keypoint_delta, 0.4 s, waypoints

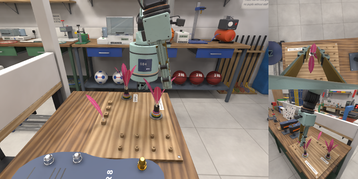R 132 231 520, 24 97 -6, -24 0 -97, 31. Camera 411, 0 46 89, 100 0 0

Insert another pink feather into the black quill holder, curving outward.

R500506500499500496501500504
